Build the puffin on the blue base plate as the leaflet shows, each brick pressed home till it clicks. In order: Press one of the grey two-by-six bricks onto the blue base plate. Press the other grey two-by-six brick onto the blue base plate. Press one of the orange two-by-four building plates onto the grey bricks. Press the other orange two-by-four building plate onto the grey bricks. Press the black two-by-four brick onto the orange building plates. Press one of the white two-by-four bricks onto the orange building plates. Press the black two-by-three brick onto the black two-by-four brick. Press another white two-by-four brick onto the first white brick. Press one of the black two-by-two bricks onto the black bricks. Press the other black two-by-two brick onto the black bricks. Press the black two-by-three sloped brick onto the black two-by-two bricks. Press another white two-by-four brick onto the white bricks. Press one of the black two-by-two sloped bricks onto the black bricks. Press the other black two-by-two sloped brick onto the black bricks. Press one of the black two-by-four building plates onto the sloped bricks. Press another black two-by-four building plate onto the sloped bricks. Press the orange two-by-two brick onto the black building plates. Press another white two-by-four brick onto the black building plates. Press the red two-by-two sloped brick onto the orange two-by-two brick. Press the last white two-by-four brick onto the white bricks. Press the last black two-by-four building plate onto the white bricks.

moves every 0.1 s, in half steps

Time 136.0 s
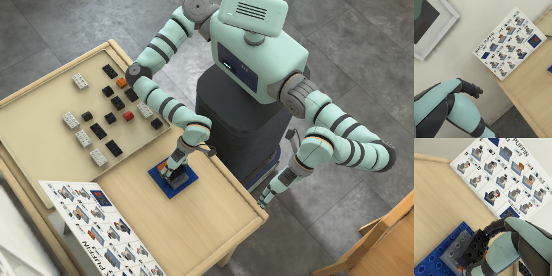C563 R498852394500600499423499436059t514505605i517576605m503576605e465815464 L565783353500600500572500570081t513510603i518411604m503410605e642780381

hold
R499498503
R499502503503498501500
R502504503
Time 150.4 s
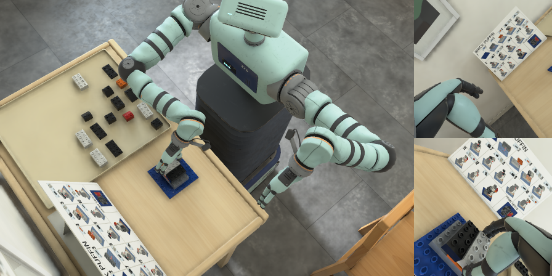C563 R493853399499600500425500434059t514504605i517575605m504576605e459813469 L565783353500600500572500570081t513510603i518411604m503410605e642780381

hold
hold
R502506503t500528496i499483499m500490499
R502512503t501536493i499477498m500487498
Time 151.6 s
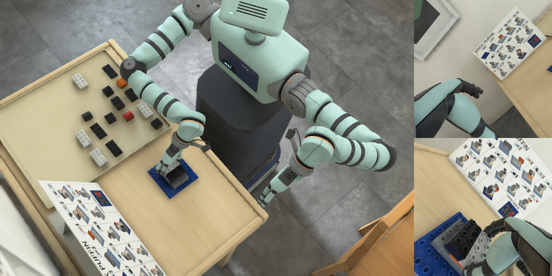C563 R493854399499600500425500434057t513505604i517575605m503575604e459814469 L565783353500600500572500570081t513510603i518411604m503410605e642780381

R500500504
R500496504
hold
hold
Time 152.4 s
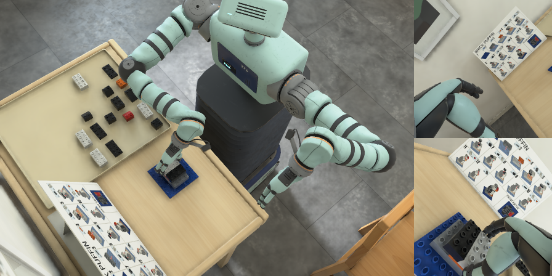C563 R493854399499600501425500434061t513503604i517576605m504577605e459813469 L565783353500600500572500570081t513510603i518411604m503410605e642780381

R499494503t500499500i500502500m500502500
R499492503t500499500i500502500m500502500
R502484503t500495500i500505500m500505500
R502474503t500490499i500507500m500510500
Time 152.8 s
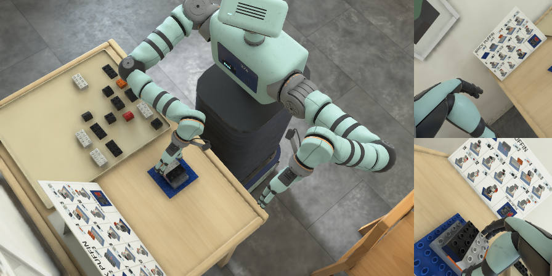C563 R493851399499600501425500434069t513499604i517580605m503580605e459812468 L565783353500600500572500570081t513510603i518411604m503410605e642780381

R499468503t500493500m500507500
R499466503t500497500i500502500m500502500
R502470503m500498500
R501478502
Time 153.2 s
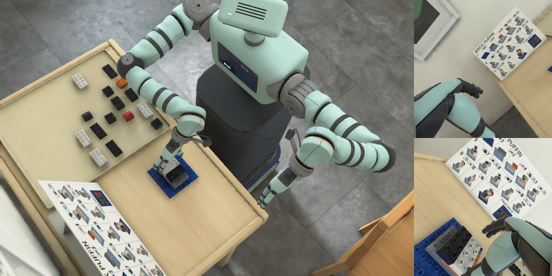C563 R493845399499600501425500434078t513494604i517584605m503584605e458807468 L565783353500600500572500570081t513510603i518411604m503410605e642780381

R499488503t500501500
hold
hold
R499494503 L500494504
R500484504e501470502 L501484506e502486503
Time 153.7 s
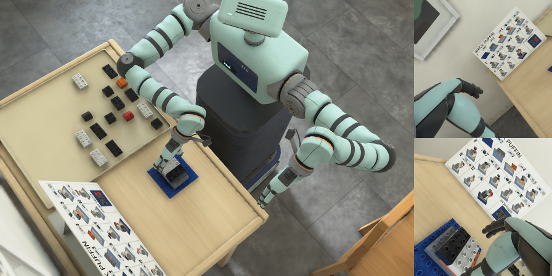C563 R493844399499600501425500434077t513495604i517584605m503584605e458806468 L565783353500600500572500570081t513510603i518411604m503410605e642780381

R502466503498500501500e503430505 L504468507498500501500e507466507
R503450505e508408509 L504452507e510446513
R503446505e511406510 L504446507e507434515
R500450504e512420509 L501450506e507436515
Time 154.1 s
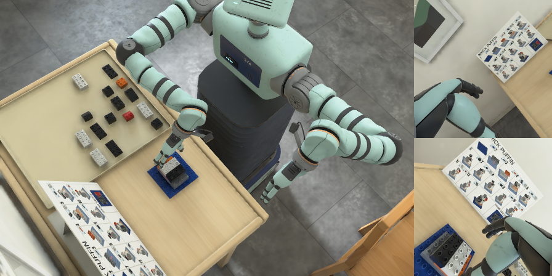C563 R494835399499600500425499434077t513495604i517584605m503584605e460787469 L566774354499600500572501570081t513510603i518411604m503410605e643769384

R497456502e512432509 L498456501e507438515
R498462501e512440509 L497460499e507440515
R498472501e513448506 L497472499e507448512
Re509466504 L498488501500500500500e506470506
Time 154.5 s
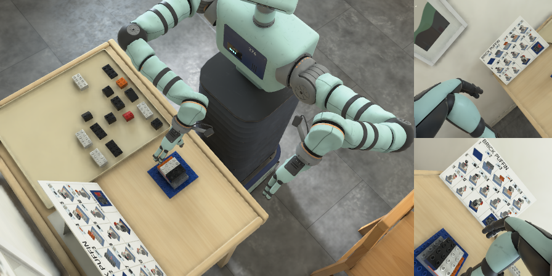C563 R493827399499600500425499434077t513495604i517584605m503584605e462773471 L565766353500600500572500570081t513510603i518411604m503410605e645756387

R499498503501500497500 L499498503e501490502
Le497500499
R498496501500500500500
hold
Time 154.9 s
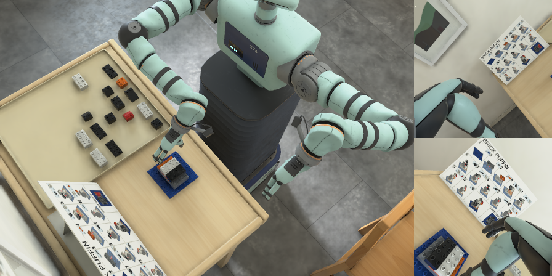C563 R493827399500600501425501434077t513495604i517584605m503584605e463772471 L565766353500600500572500570081t513510603i518411604m503410605e645755387

R501496506t500504500i500496500m500497500
R493498516t500509500i500491500m500491500
R482502528t500506501i500496501m500498501
R467508546t500514501i500491501m500495500
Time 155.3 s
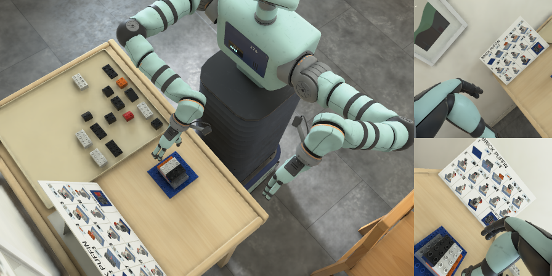C563 R491828402500600501425500434064t513502604i517578605m503578605e460772474 L565766353500600500572500570081t513510603i518411604m503410605e645755387

R454514562t500504500i501496500m500496500
R444518572500502500500i501498500
R440520577t500499499i500498499m500495500
R439520580500502500500t500511499i500494500m500496500
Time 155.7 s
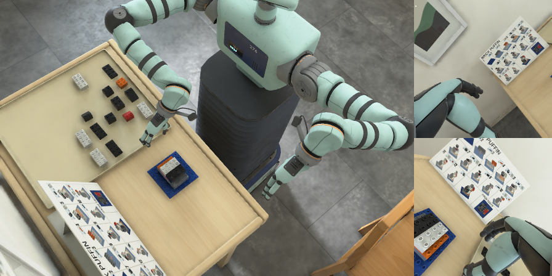C563 R479832417500600500424500435055t513506605i518573606m504574605e450774488 L565766353500600500572500570081t513510603i518411604m503410605e645755387

R440520582t500501500i500500499m500499500
R439520580i500501500m500499500
R441520579500502500500t500495500
R439520580
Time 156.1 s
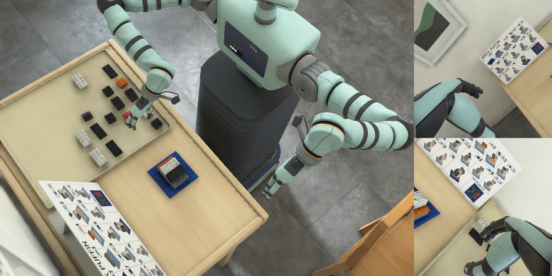C563 R466837434500600500424500435051t513508605i518572605m504572605e442776510 L565766353500600500572500570081t513510603i518411604m503410605e645756387

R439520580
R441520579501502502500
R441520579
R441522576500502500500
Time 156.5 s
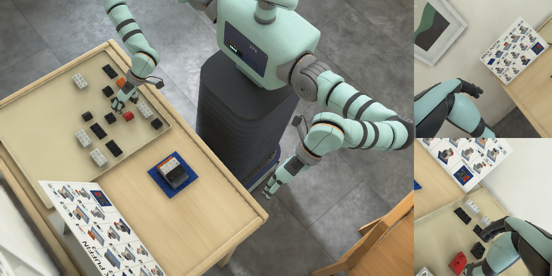C563 R452843451499600500423499436052t513507604i518572605m504571605e440777532 L565766353500600500572500570081t513510603i518411604m503410605e645756387

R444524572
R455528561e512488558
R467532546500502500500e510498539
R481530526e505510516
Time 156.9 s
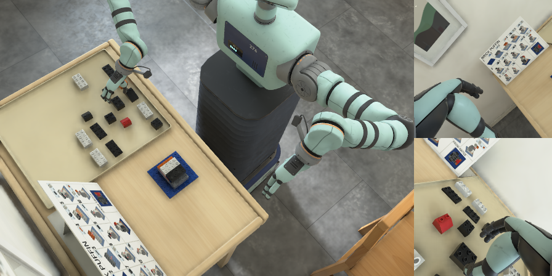C563 R442849465500600499422499437052t513507604i518572605m504571605e443776546 L565766353500600500572500570081t513510603i518411604m503410605e645755387

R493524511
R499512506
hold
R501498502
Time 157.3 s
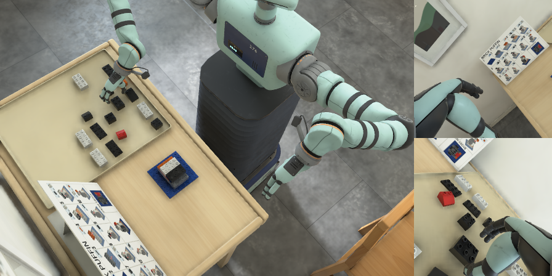C563 R441853466500600500422500437052t513507604i518572605m504571605e443777547 L565766353500600500572500570081t513510603i518411604m503410605e645755387

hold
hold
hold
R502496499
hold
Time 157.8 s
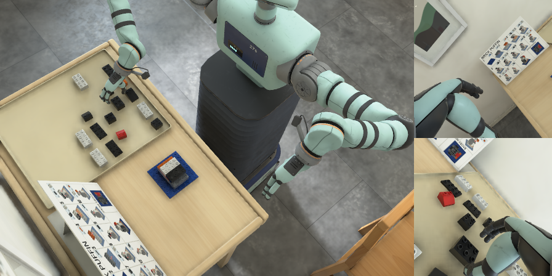C563 R441853466500600500422499437052t513507604i518572605m504571605e443777547 L565766353500600500572500570081t513510603i518411604m503410605e645755387

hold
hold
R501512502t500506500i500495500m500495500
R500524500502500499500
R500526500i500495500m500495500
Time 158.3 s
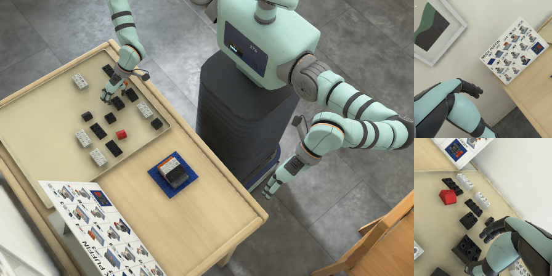C563 R441856466500600500422500437045t513511604i518569605m504568605e443779546 L565766353500600500572500570081t513510603i518411604m503410605e645755387

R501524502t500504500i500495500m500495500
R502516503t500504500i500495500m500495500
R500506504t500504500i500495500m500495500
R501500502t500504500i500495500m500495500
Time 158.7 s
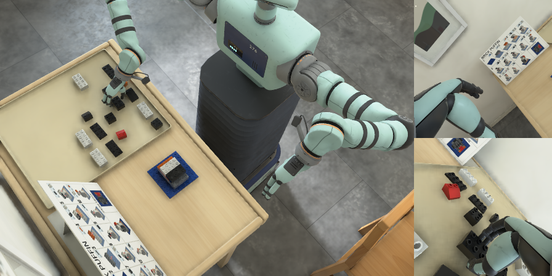C563 R441860466500600500422500437035t513515604i518563605m504562605e442782545 L565766353500600500572500570081t513510603i518411604m503410605e645755387

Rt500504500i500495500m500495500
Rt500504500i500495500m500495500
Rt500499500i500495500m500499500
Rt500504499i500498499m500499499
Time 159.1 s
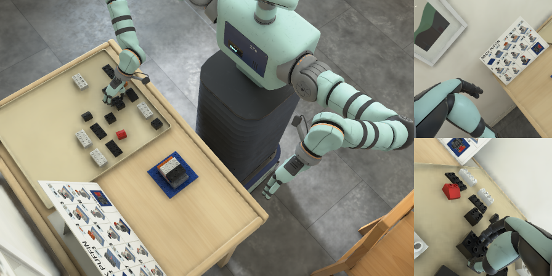C563 R441860466500600500422500437029t513517605i518558606m504558606e442782545 L565766353500600500572500570081t513510603i518411604m503410605e645755387

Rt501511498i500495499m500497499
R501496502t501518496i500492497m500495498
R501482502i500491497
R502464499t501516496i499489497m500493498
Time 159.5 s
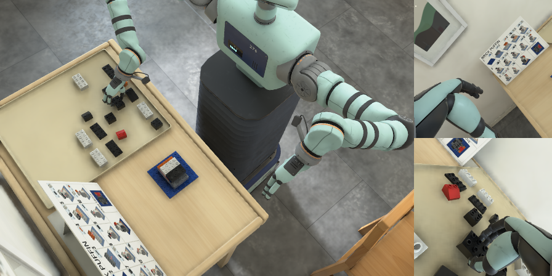C563 R441859466500600500422500437027t513519604i518558605m504558605e443781545 L565766353500600500572500570081t513510603i518411604m503410605e645755387

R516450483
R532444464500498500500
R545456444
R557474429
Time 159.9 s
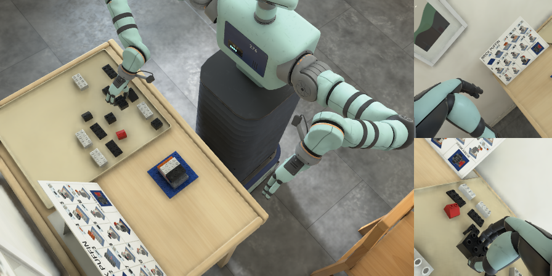C563 R447849458500600500423500437027t513519604i517558605m503558605e441779539 L565766353500600500572500570081t513510603i518411604m503410605e645755387

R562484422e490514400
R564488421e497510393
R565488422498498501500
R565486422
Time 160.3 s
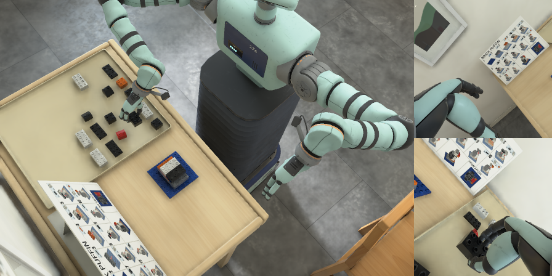C563 R461846440500600500423500436027t513519604i517558605m503558605e441782516 L565766353500600500572500570081t513510603i518411604m503410605e645755387

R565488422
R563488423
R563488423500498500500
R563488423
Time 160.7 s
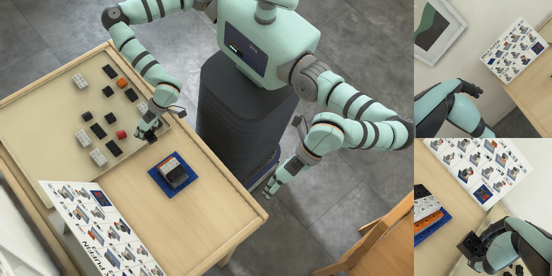C563 R475844422500600501423500436027t513519604i517558605m503558605e447784494 L565766353500600500572500570081t513510603i518411604m503410605e645755387

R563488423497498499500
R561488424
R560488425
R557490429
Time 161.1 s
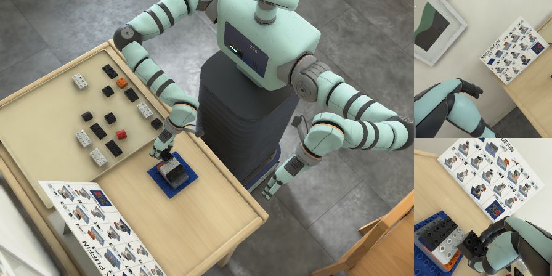C563 R489842404500600501424500435027t513519604i517558605m503558605e459784476 L565766353500600500572500570081t513510603i518411604m503410605e645755387

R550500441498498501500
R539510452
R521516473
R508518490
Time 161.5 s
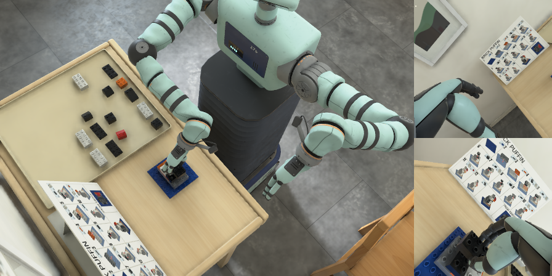C563 R498845393499600501424500435027t513519604i517558605m503558605e469787466 L565766353500600500572500570081t513510603i518411604m503410605e645755387

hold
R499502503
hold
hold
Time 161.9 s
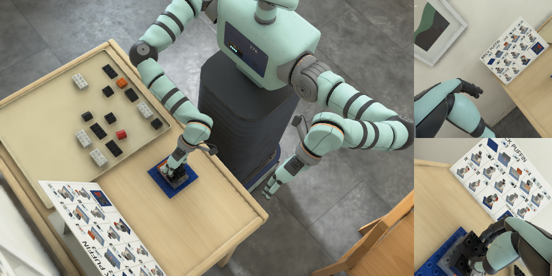C563 R498846393499600500424500435027t513519604i517558605m503558605e470788466 L565766353500600500572500570081t513510603i518411604m503410605e645755387

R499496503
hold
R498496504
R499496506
